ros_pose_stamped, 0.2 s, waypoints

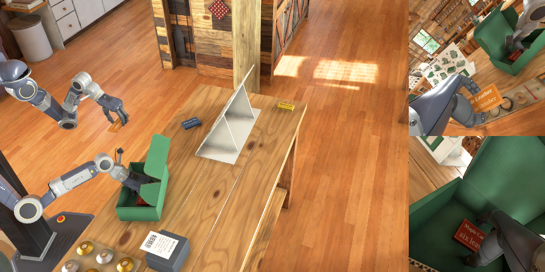R 630 -18 19, 3 0 -100, 100 9 3, 84, tips 15 -2 124, 24 101 126, 6 95 126, -10 41 64, -22 40 58. L 450 256 172, 13 -3 -99, -98 17 -14, 45, tips 14 -15 124, 23 -75 126, 7 -76 126, -10 -43 56, -22 -42 51. Base. Camera 1132 -908 1169, -18 73 -66, 98 17 -9
right_pose: {position: {x: 0.6302, y: -0.0179, z: 0.0194}, orientation: {x: 0.676, y: 0.737, z: 0.011, w: 0.008}}
right_gripper: {position: 0.0845}
right_thumb: {thumb_x: 0.0154, thumb_y: -0.0018, thumb_z: 0.1243}
right_index: {index_x: 0.0237, index_y: 0.1006, index_z: 0.1258}
right_middle: {middle_x: 0.0059, middle_y: 0.0948, middle_z: 0.1258}
right_ring: {ring_x: -0.0099, ring_y: 0.0412, ring_z: 0.0641}
right_little: {little_x: -0.0219, little_y: 0.0396, little_z: 0.0581}
left_pose: {position: {x: 0.4499, y: 0.2560, z: 0.1718}, orientation: {x: -0.642, y: 0.764, z: -0.054, w: 0.043}}
left_gripper: {position: 0.0452}
left_thumb: {thumb_x: 0.0137, thumb_y: -0.0149, thumb_z: 0.1242}
left_index: {index_x: 0.0232, index_y: -0.0746, index_z: 0.1255}
left_middle: {middle_x: 0.0073, middle_y: -0.0756, middle_z: 0.1256}
left_ring: {ring_x: -0.0100, ring_y: -0.0431, ring_z: 0.0555}
left_little: {little_x: -0.0220, little_y: -0.0415, little_z: 0.0506}
base: {forward: 0.0000, left: 0.0000, turn_left: 0.000}

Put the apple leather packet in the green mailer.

right_pose: {position: {x: 0.6303, y: -0.0175, z: 0.0226}, orientation: {x: 0.676, y: 0.737, z: 0.011, w: 0.008}}
right_gripper: {position: 0.0823}
right_thumb: {thumb_x: 0.0155, thumb_y: -0.0018, thumb_z: 0.1244}
right_index: {index_x: 0.0237, index_y: 0.0946, index_z: 0.1258}
right_middle: {middle_x: 0.0059, middle_y: 0.0950, middle_z: 0.1258}
right_ring: {ring_x: -0.0100, ring_y: 0.0408, ring_z: 0.0643}
right_little: {little_x: -0.0209, little_y: 0.0396, little_z: 0.0591}
left_pose: {position: {x: 0.4497, y: 0.2559, z: 0.1721}, orientation: {x: -0.642, y: 0.764, z: -0.054, w: 0.043}}
left_gripper: {position: 0.0305}
left_thumb: {thumb_x: 0.0153, thumb_y: -0.0297, thumb_z: 0.1222}
left_index: {index_x: 0.0221, index_y: -0.0656, index_z: 0.1241}
left_middle: {middle_x: 0.0072, middle_y: -0.0694, middle_z: 0.1243}
left_ring: {ring_x: -0.0102, ring_y: -0.0429, ring_z: 0.0556}
left_little: {little_x: -0.0215, little_y: -0.0416, little_z: 0.0510}
base: {forward: -0.0001, left: -0.0002, turn_left: 0.000}
